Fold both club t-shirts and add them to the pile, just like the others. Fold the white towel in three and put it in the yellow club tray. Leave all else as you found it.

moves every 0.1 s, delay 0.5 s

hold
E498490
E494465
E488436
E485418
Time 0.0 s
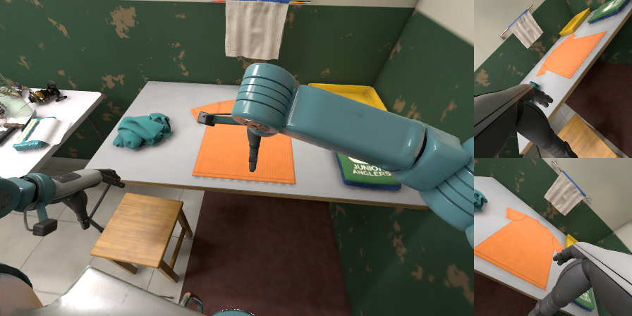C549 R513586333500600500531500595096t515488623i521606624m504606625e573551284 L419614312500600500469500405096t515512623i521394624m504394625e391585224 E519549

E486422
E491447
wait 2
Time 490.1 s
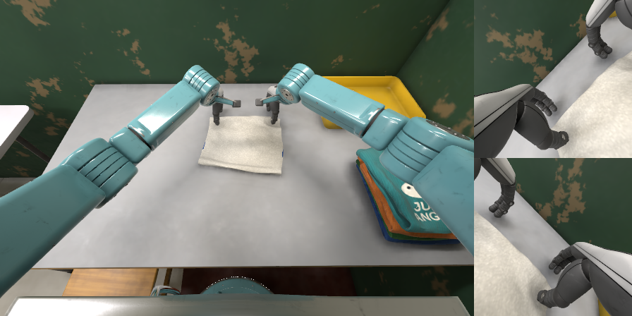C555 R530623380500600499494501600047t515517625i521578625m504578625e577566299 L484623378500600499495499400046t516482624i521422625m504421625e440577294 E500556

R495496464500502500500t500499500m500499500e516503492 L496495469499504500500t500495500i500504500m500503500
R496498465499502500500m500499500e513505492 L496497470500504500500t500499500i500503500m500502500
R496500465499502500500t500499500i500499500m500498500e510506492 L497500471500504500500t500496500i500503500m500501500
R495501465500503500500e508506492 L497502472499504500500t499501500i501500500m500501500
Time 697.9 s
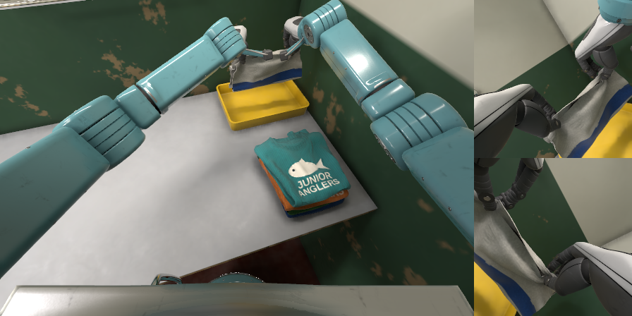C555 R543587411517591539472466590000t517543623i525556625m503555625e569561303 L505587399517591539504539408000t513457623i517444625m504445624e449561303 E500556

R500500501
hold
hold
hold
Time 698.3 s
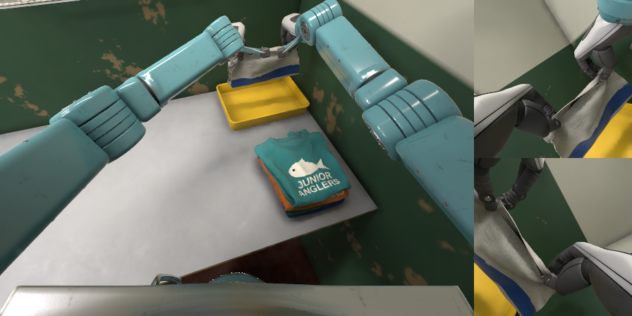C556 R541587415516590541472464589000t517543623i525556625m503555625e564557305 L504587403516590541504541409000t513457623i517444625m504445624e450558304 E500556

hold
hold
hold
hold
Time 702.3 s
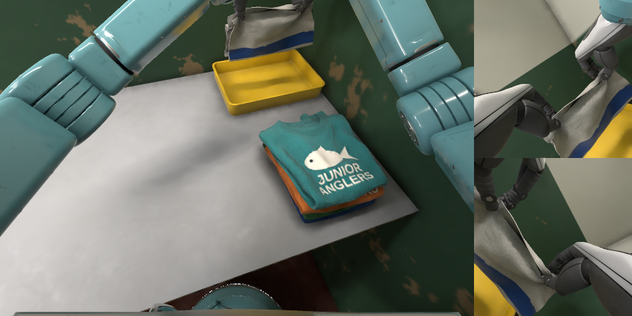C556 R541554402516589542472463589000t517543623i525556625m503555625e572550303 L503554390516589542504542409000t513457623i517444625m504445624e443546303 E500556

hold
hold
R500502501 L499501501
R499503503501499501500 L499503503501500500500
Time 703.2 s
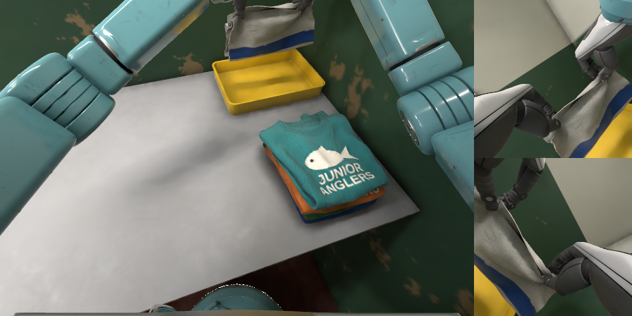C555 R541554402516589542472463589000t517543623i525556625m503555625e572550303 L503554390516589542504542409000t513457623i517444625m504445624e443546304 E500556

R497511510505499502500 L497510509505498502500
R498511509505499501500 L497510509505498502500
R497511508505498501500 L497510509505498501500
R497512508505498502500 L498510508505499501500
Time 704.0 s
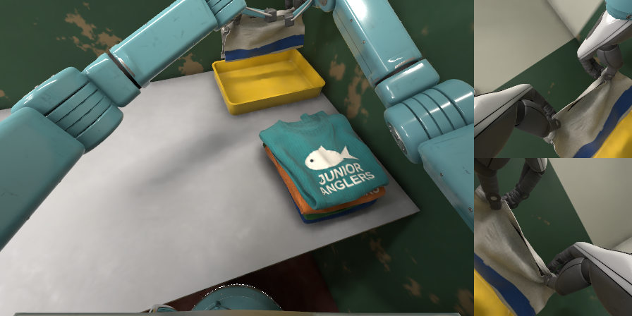C555 R538561410510584554470451582000t517543623i525556625m503555625e570554302 L501560398510584554506554416000t513457623i517444625m504445624e444550303 E500556

R498514506506498502500 L498512506506498502500
R499514506506498502500 L499511505507498502500
R498514506506498502500 L499512505506498502500
R499514505506498502500 L499512505506498502500e506502498
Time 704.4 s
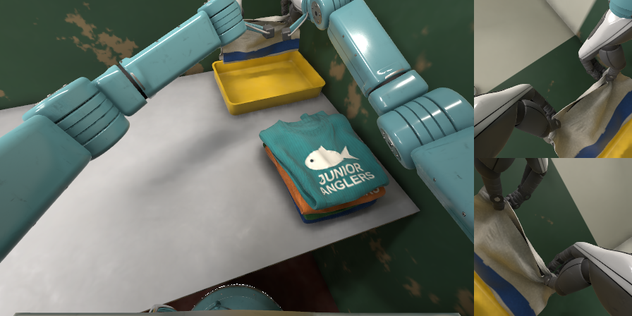C555 R537566414506580560469444577000t517543623i525556625m503555625e569557301 L499565402507579561507561421000t513457623i517444625m504445624e446553302 E500556

R499513505506499501500 L499511504505498501500e505500499
R499509503504499501500i495482492 L500508502504499501500e503500499
R499507501502499501500 L500505501e502499500
L500502501501500501500
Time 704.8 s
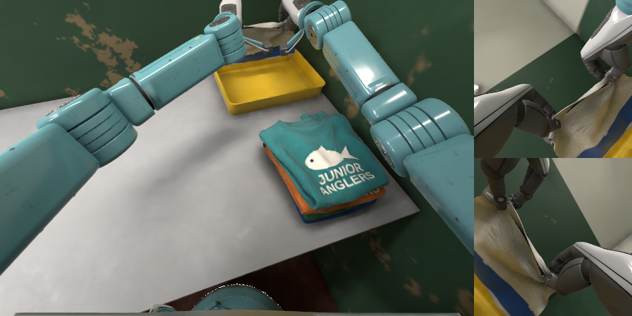C555 R536573417501573568468436570000t517544623i525556625m503555625e567561300 L499570405502573569507569428000t513457623i517444625m504445624e449557301 E500556

R500501500
hold
hold
hold
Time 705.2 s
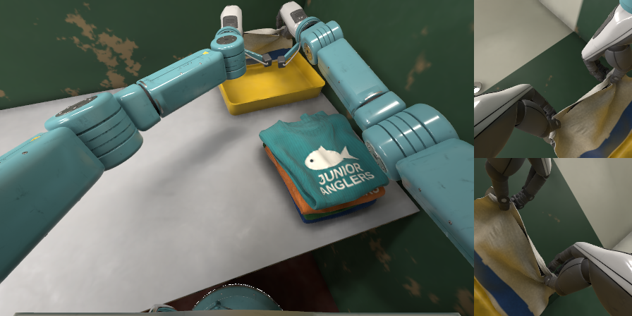C556 R536577419499569573468431565000t517544623i524556626m503555625e565563300 L498574406500568573507573432000t513457623i517444625m504445624e450557301 E500556

hold
L499500500
hold
L499500500
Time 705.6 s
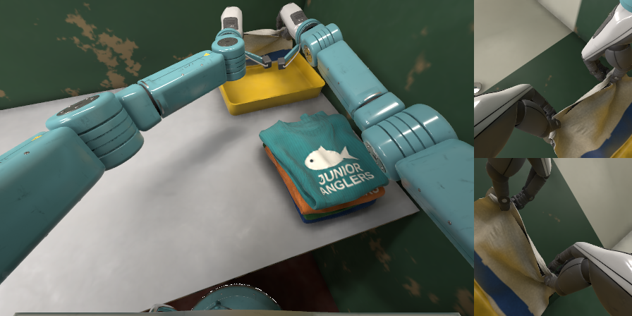C555 R536577419499569573468431565000t517544623i524557626m503555625e565563300 L498574407499568573507573432000t513457623i517444625m504445624e451557301 E500556

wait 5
Re503498501
Re507495502
Re508493502
Re507492502
R500500500e506492502
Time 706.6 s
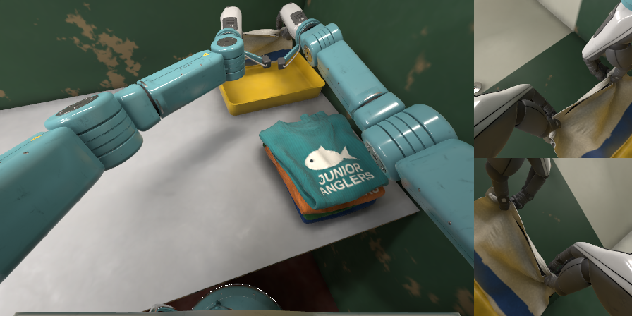C555 R536577419499569573468431565000t517544623i524557626m503555625e565563300 L498574407499568573507573432000t513457623i517444625m504445624e450557301 E500556

Re505493502
hold
hold
hold
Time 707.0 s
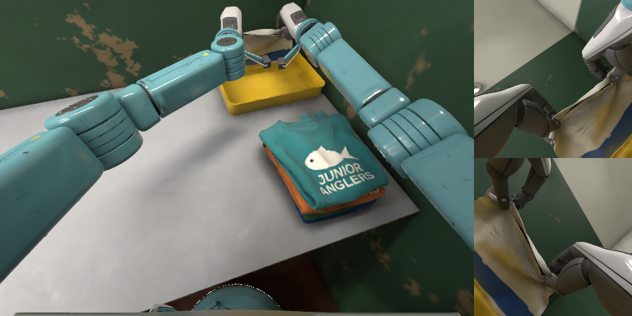C556 R536577419499569573468431565000t517544623i524557626m503555625e567561300 L498574407499568573507573432000t513457623i517444625m504445624e450557301 E500556

hold
hold
R501501500 L500501500
R501503500 L501502500e501497501
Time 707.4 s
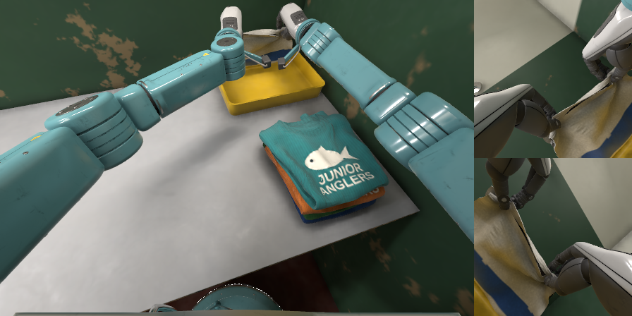C555 R536577419499569573468431565000t517544623i524557626m503555625e569558301 L498574407499568573507573432000t513457623i517444625m504445624e450557301 E500556

R502506500 L502504501e503496501
R503508500501500500500 L502505502e505496500
R504510501 L503508501e507498500
R504512501 L504509501e508499499
R504513500 L504510501501500499500e509499499
R504513500 L504509501e509500499
R503511500500500499500 L503509501e509501498
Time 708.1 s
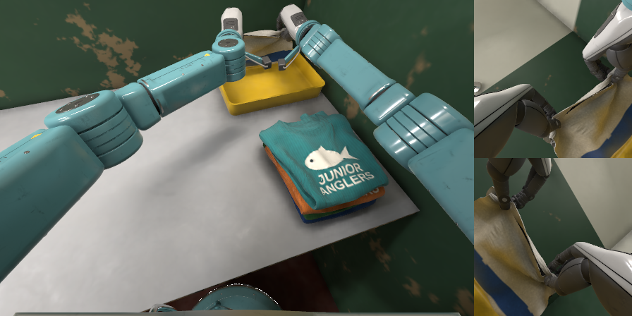C555 R536578419499569573468431565000t517544623i524557626m503555625e569559301 L498575407499568573507573432000t513457623i517444625m504445624e451557301 E500556

R502510500 L503509500498500500500e507502498
R501508499498501499500 L502508498497500499500e501502500
R502508498495502499500 L501508497495501498500e495501501
R502506497494502498500 L501507496494502498500e492500501
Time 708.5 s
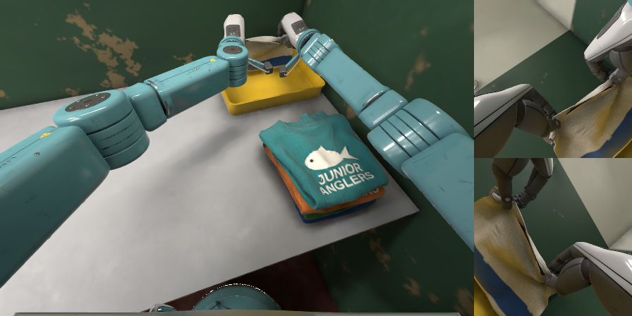C556 R538583419499568573468430564000t517544623i524557626m503555625e567561300 L500579407500568573507573432000t513457623i517444625m504445624e454556300 E500556

R501506495494502498500 L501506495494502498500e491499502
R501506494495502498500 L501506494495502498500e491498502
R502505495495502498500 L501506495495502499500e492497502
R501504495494502498500 L501505495494502499500
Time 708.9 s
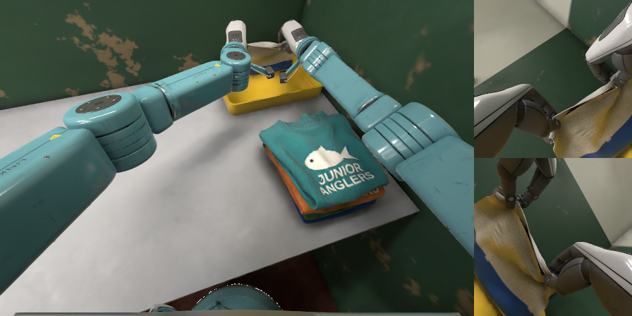C555 R539588419500569572468431565000t517544623i524557626m503555625e566562300 L501583407500569572508572431000t513457623i517444625m504445624e457556300 E500556

R501504495494502498500 L501505495494502498500
R502504494494502499500 L502505494494502498500
R502504494494502499500e507494501 L501506494494502498500
R502504494494502498500e505493501 L501506494494502498500
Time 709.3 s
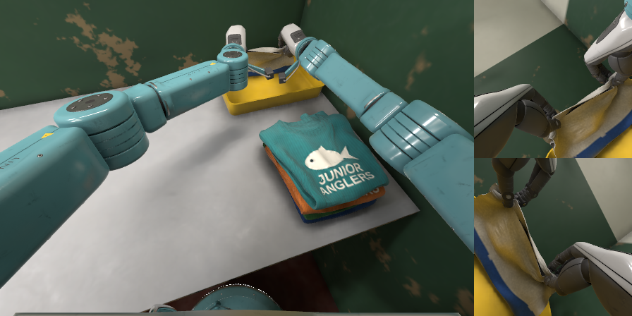C556 R539591417504575566468438572000t517544623i524557626m503555625e569561300 L502586405504575566508566425000t513457623i517444625m504445624e453556301 E500556

R502504494494501498500 L501506495494502498500
R502505494494501498500 L502506494495502498500
R502505494495502498500 L502507494495502499500
R501505493495502498500 L501507494494502499500
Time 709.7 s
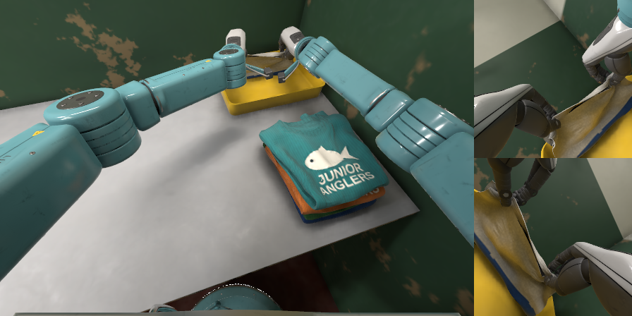C556 R540593414508580560469445578000t517544623i524557626m503555625e571560300 L503588402508580559507559420000t513457623i517444625m504445624e450556301 E500556

R502506493494502499500 L502507494494502498500
R502506493494502499500 L502508494494501498500
R502506493494502498500 L502509494494502498500
R502506493494501498500 L502509494495502498500
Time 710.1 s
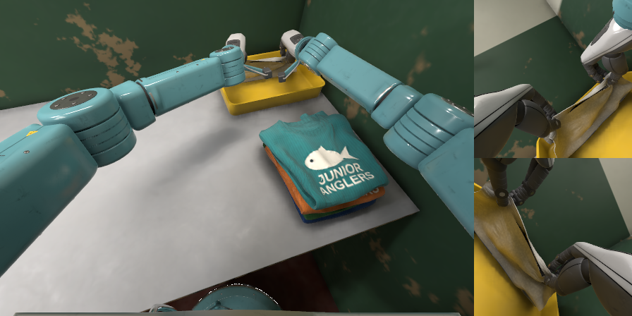C555 R541595412511585552470453583000t517544623i524557626m503555625e573558301 L504591400512584552506552415000t513457623i517444625m504445624e448556301 E500556

R502506494494501498500 L501509494495502498500
R502507494494502498500 L501510494494502498500
R502508494495502498500 L501511495494502498500
R502509494495502499500 L501511495495501499500
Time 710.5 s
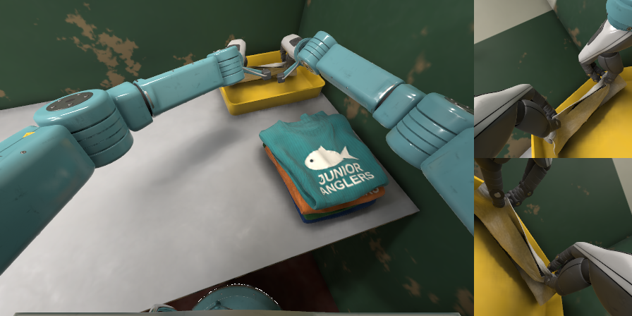C555 R542597408515588545471460587000t517544623i524557626m503555625e574558301 L504595397515588545505544411000t513457623i517444625m504445624e447557301 E500556

R502509494495502499500 L502510495496501499500
R501507495496501499500 L501509496496501499500
R501506496497501499500 L500508497497501499500
R501504498498501499500 L501505498498501499500
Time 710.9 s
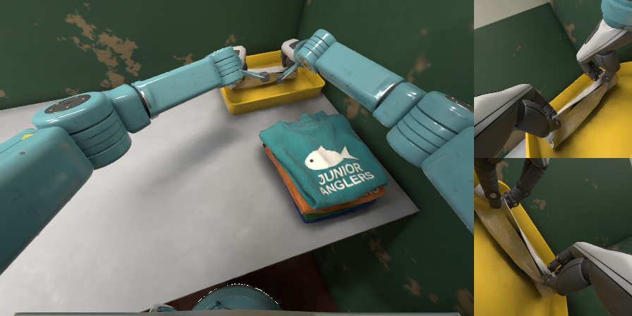C555 R543600405519591537472469591000t517544623i524557625m503555625e573557301 L505599394519591537503537407000t513457623i517444625m504445624e446558301 E500556

R501503499 L500503499
R500501499 L500501500499500500500
L500501500
hold
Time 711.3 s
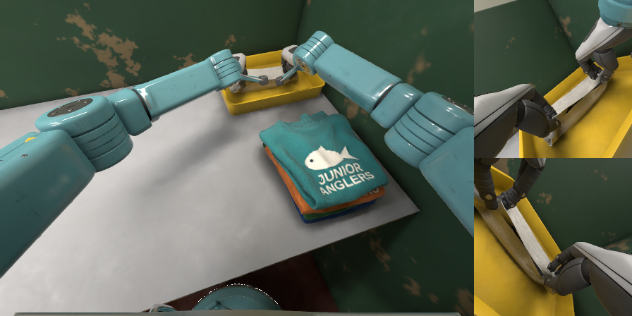C555 R544604402521593530474476593000t517544623i524556625m503555625e573558301 L506603392521593530502530405000t513457623i517444625m504445624e446559301 E500556

hold
R501501499499500500500 L501501498499501500500
R501501497498500500500 L501502496
R501501495498501499500 L501502495498501500500
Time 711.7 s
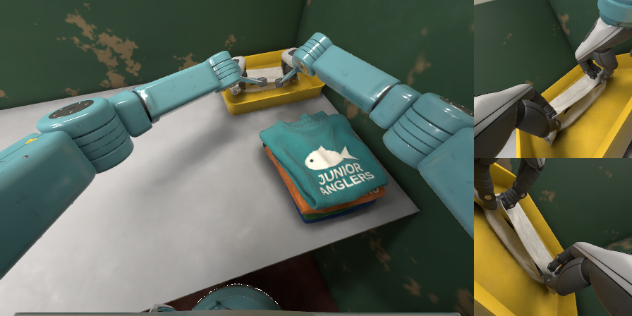C555 R544605402522593528475478594000t517544623i524556625m503555625e573558301 L506605391522593528502528404000t513457623i517444625m504445624e446559300 E500556

R501502495498501499500 L501502496
R502503495498500500500 L501502496498501499500
R502502496498500500500 L501503495
L501501497499500500500
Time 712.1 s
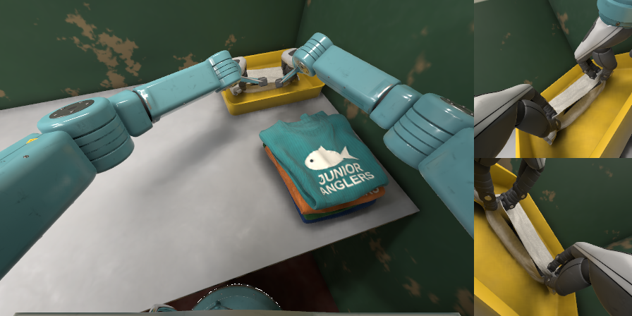C555 R545606401522594527475479594000t517544623i524556625m503555625e573558301 L506605390522594527501527404000t513457623i517444625m504445624e446559300 E500556

R500500499
hold
hold
hold
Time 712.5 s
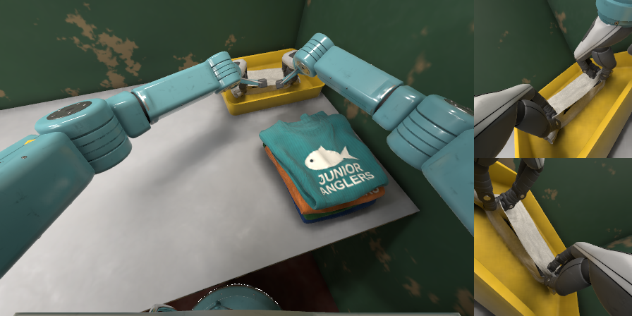C555 R545606399523594525475481595000t517544623i524556625m503555625e574558300 L507606388523594524500525403000t513457623i517444625m504445624e445560300 E500556

Ri496482492
Rt501513494i496488495m501496498 Lt504486493i503514494m501502499
Rt499498499i497499498m501503499 Lt502501499i504502498m500496501
Rt499488502i498506500m501508501 Lt501512502i503494500m500492502
Rt499485502i499507500m501508501 Lt500514502i502492500m500491502
Rt499486502i500507501m500507501 Lt500514502i501491501
Rt500494501i500503500m500503500 Lt500506500i500496500
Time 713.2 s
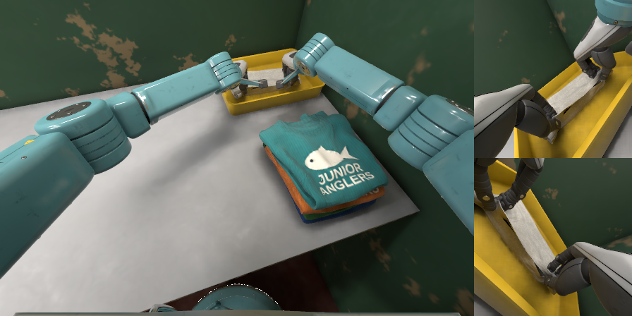C555 R545607399523594524475482595000t517544623i524557625m503555625e575558300 L507606388523594524500524403000t513457623i517444625m504445623e445560300 E500556

Rt500499500 Lt500501500i500499500
Rm500499500 Li500501500
Lt500499500
hold
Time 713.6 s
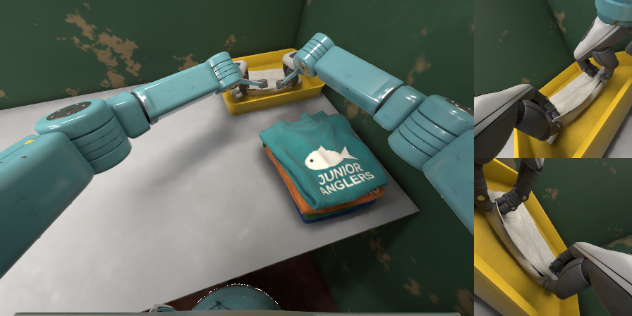C555 R545607399523594524475482595011t516535624i521561625m504561625e575558300 L507606388523594524500524403011t515465624i521440625m504438625e445560300 E500556

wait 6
R500500500499500500500 L500501499
R500501499 L500501499499501500500
R500501498498501499500 L500501499498501499500
R501502498497502499500 L501501498497501499500
R501501498496502499500 L501501497495501499500
R501501497495502498500 L501501496495502498500
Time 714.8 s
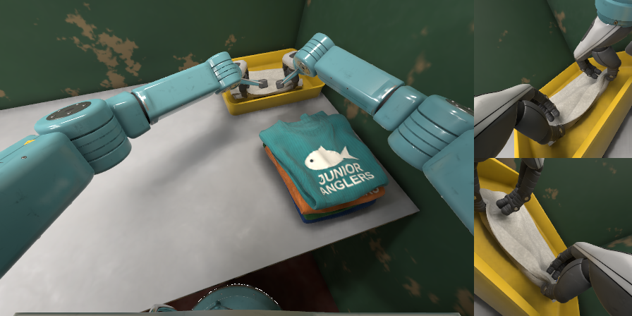C555 R545607399523594524475482595019t515529624i521564625m504563625e575558300 L507606388523594524500524403020t515471624i521436625m504436626e445560300 E500556

R501500496495501498500 L501501496495502498500
R501500496495502498500 L501501496494501498500
R502500496494502498500 L502499496494501498500
R500499496494502499500 L502499495495502498500e500495503
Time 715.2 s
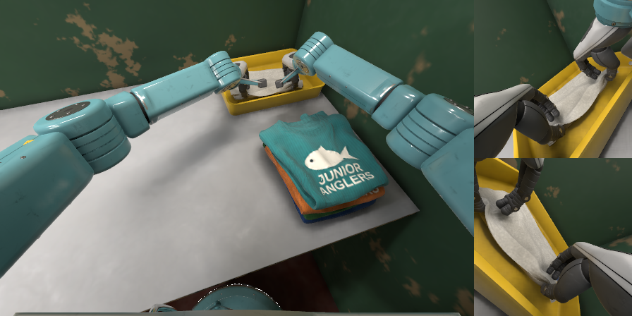C555 R545607398524595521476485596019t515529624i521564625m504563625e573558301 L507607387524595521499522402019t515471624i521436625m504436626e445560300 E500556

R501498496495502498500 L501499496495502499500
R501498497495502498500 L501497496495502499500
R501497497 L502496496
R501495497 L500495497m500501500
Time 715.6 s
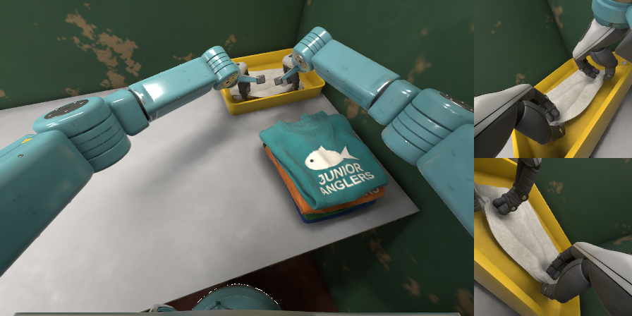C555 R546607396527595513479493597019t515529624i521564625m504563625e571556301 L508607385527595513498514401019t515471624i521436625m504436626e445559301 E500556

R501492498 L500492498
R501490498 L501490498
R500489499501499500500 L500490498
R500490499m500501500 L500490499501499500500m500499500
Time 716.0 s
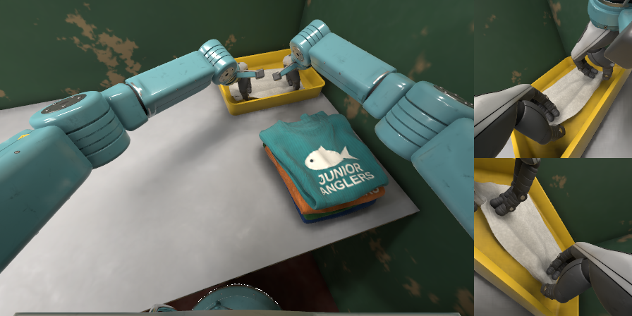C555 R547607394530595504481501598019t515529624i521564625m504563625e567554302 L509607383529596505495506400020t515471624i521436625m504436626e445557301 E500556

R500490500501500501500 L500490500
R500490500501500501500 L500491500501500500500i500499500
R500491501 L500491500502500501500
R500492501501499500500t500499500i500501500e504494501 L500491501t500501500
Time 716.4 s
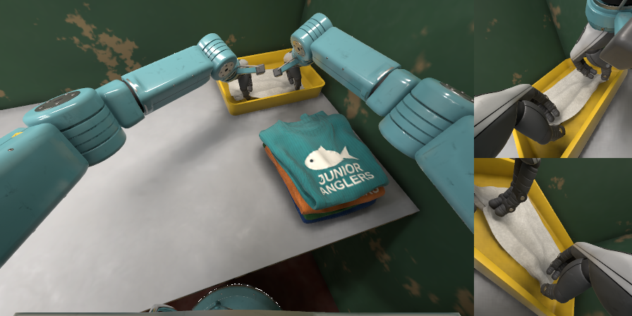C555 R547604393530595504482502598019t515529624i521564625m504563625e569553302 L509604382529595504495506400019t515470624i521436625m504437626e444556302 E500556

R500492502502499500500 L500491502501499500500
R500491502502500501500m500501500 L500491502501499500500m500499500
R498491503 L499491502502500501500
R499491503501499500500i500501500 L499491503i500499500
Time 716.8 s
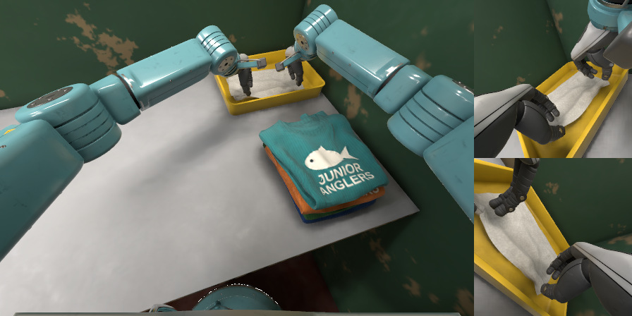C555 R547599393529595506481500598020t515529624i521564625m504564625e572552302 L509599382529595506496507400019t515470624i521436625m504436626e442555302 E500556

R499491503502499500500 L499492504501500500500
R499492504t500499500 L499492504501499500500t500501500
R499493504501500501500 L499493504
R498494503 L499494503501500500500
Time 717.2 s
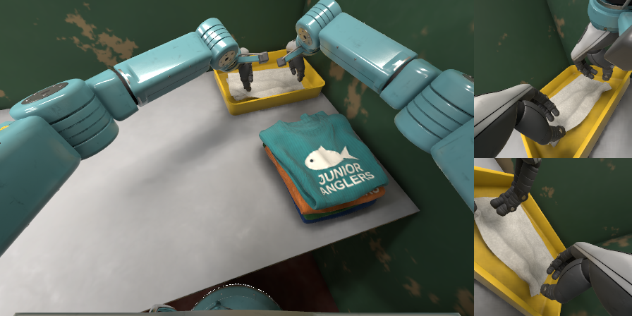C556 R547596394529595508480498598021t515529624i521565625m504564625e573550303 L509596382529595508497509400021t515471624i521435625m504435626e442553302 E500556

R500496502501500500500 L499496502501500500500
R500498502 L499497502
R500499501
hold
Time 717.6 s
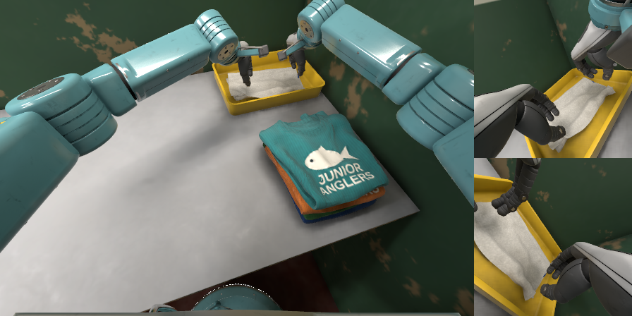C555 R546592395528595510479496598022t515528624i521566625m504565625e573548303 L508592384528596510497511401022t515471624i521435625m504435626e442551303 E500556

hold
hold
R500498500i500501500m500501500 L499498500t500501500i500499500m500499500
R498495500t500497500i500503500m500504500 L498495499501500501500t500502500i500497500m500497500
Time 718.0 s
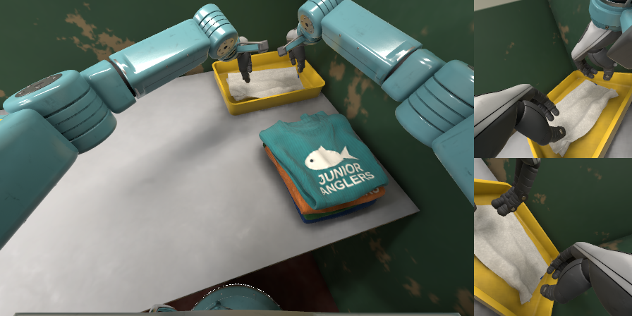C555 R546590396528595511479495598023t515528624i521566625m504565625e572547303 L508590385528595511497512401023t515472624i521434625m504435626e442551303 E500556

R496489499501499501500 L496489499t500503500m500496500
R495485499 L494485499m500498500e492490502
R494481499t500496500i500504500m500504500 L492482499501499501500t500505500i500496500m500496500
R491480499500500501500t500497500i500503500m500502500 L491480498t500502500i500498500m500498500
R491480499501499501500t500494500i500506500m500506500 L489480497501500501500t500506500i500494500m500494500
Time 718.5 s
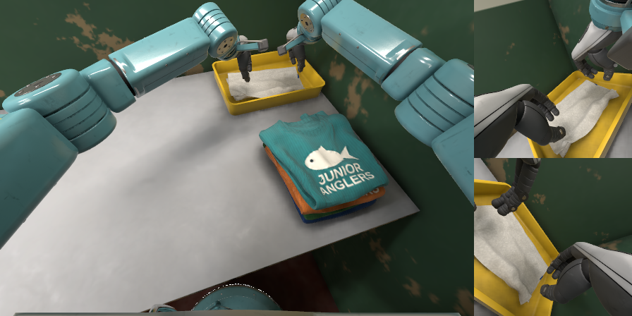C556 R546589396528595511479495598023t515528624i521566625m504566625e572547303 L508589385528595511497512401023t515473624i521434625m504434626e442550303 E500556

R492481499501499501500t500497500i500502500m500502500 L490481497501500501500t500502500i500498500m500498500
R492482498501500501500t500493500i500506500m500507500 L489483497t500507500i500493500m500493500
R490484498501500502500t500498500i500502500m500502500 L488484496500499502500t500502500i500499500m500499500
R490485498t500493500i500507500m500507500 L487484496t501507500i500494500m500494500
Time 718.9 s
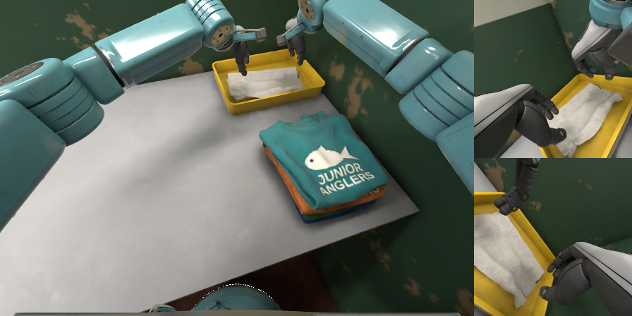C555 R543582396527596512479493597032t515524624i521570625m504570625e572545304 L505583384526596513498514401031t515476624i521430625m504430626e439547304 E500556

R490485498500500501500t500498500i500502500m500501500 L488485496500500502500t501502500i500499500m500499500
R490486497500500502500t501493500i500507500m500507500 L486486495t500507500i500493500m500493500
R490487496t501498500i500502500m500501500 L486486494500500502500t500501500i500498500m500499500
R490486495500499502500t500493500i500507500m500507500 L485487493t500506500i500493500m500494500
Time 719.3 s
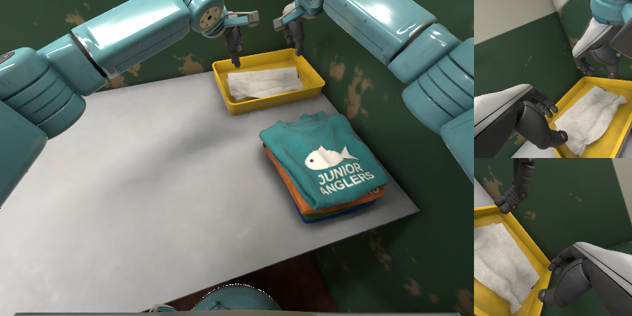C555 R540575395525596514478492597043t515518624i521575625m504576625e571541304 L500575383525596514498515401041t515481624i521425625m504425626e434544304 E500556

R489487494t500498500i500501500m500501500 L485487493500500502500t500501500i500499500m500499500
R488488493500500501500t500493500i500506500m500507500 L484488492t500507500i500494500m500493500e483491496
R488488493500500502500t500498500i500501500m500502500 L483488492500500502500t500502500i500499500m500498500
R488489492t500493500i500507500m500507500e500493500 L482489491t500507500i500493500m500493500
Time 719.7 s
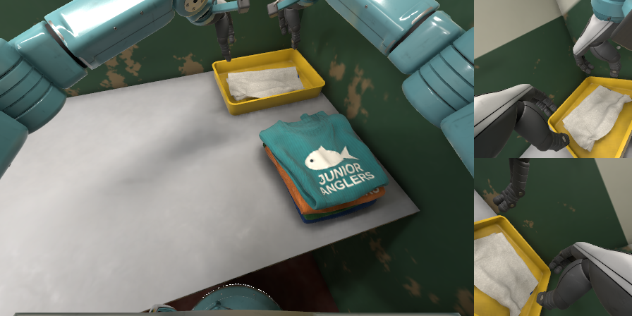C556 R535568394522596514478491597053t515513624i521581625m504581625e569539304 L494568381522596515498515401051t515486624i521420625m504420626e429541303 E500556

R488490492501500502500t500498500i500502500m500502500 L482490490500500502500t500502500i500498500m500498500
R488490492t500493500i500507500m500507500 L481490490t500507500i500493500m500493500
R487491491500500502500t500498500i500502500m500502500 L481491490500500501500t500503500i500498500m500498500
R488492491t500493500i500507500m500507500 L482492490500500502500t500508500i500493500m500493500
